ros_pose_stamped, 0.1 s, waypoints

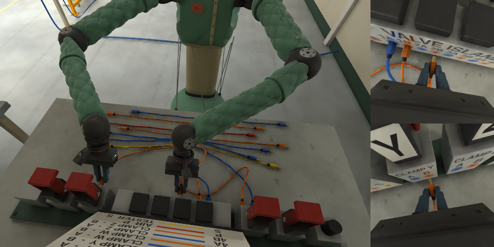R 1034 -282 54, 50 1 -87, 2 -100 0, 17. L 1027 8 53, 50 1 -87, 2 -100 0, 17. Base. Camera 1254 53 764, -59 -8 -81, -15 99 1
right_pose: {position: {x: 1.0339, y: -0.2819, z: 0.0540}, orientation: {x: -0.966, y: -0.009, z: -0.258, w: 0.004}}
right_gripper: {position: 0.0169}
left_pose: {position: {x: 1.0269, y: 0.0084, z: 0.0530}, orientation: {x: -0.966, y: -0.012, z: -0.258, w: 0.002}}
left_gripper: {position: 0.0169}
base: {forward: 0.0000, left: 0.0000, turn_left: 0.000}

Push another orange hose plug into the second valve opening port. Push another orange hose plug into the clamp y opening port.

right_pose: {position: {x: 1.0340, y: -0.2821, z: 0.0540}, orientation: {x: -0.966, y: -0.010, z: -0.257, w: 0.004}}
right_gripper: {position: 0.0000}
left_gripper: {position: 0.0000}
base: {forward: 0.0001, left: -0.0004, turn_left: 0.000}
